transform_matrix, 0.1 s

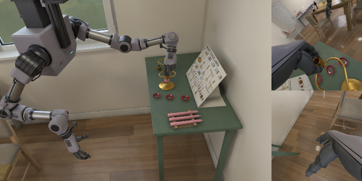R 242 -297 70, 36 55 -75, 26 -84 -48, 96, tips 15 -12 123, 26 105 124, 5 106 125, -16 106 122, -40 102 103. L 628 281 214, 0 0 -100, 8 100 0, 29, tips 15 -24 125, 22 -69 126, 5 -68 125, -12 -43 55, -28 -40 51. Base. Camera 784 -922 1033, -25 74 -62, 97 24 -10
right matrix: 0.897 0.260 0.359 0.242 0.022 -0.835 0.549 -0.297 0.442 -0.485 -0.755 0.070; gripper: 0.096; thumb: 0.015 -0.012 0.123; index: 0.026 0.105 0.124; middle: 0.005 0.106 0.125; ring: -0.016 0.106 0.122; little: -0.040 0.102 0.103
left matrix: -0.997 0.077 -0.005 0.628 0.077 0.997 -0.002 0.281 0.005 -0.002 -1.000 0.214; gripper: 0.029; thumb: 0.015 -0.024 0.125; index: 0.022 -0.069 0.126; middle: 0.005 -0.068 0.125; ring: -0.012 -0.043 0.055; little: -0.028 -0.040 0.051
base: 0.000 0.000 0.000

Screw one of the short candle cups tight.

right matrix: 0.897 0.260 0.359 0.242 0.022 -0.835 0.549 -0.297 0.442 -0.484 -0.755 0.070
left matrix: -0.998 0.060 -0.005 0.628 0.060 0.998 -0.002 0.281 0.005 -0.002 -1.000 0.214; gripper: 0.015; thumb: 0.015 -0.028 0.124; index: 0.022 -0.067 0.125; middle: 0.005 -0.067 0.124; ring: -0.012 -0.042 0.056; little: -0.027 -0.040 0.051
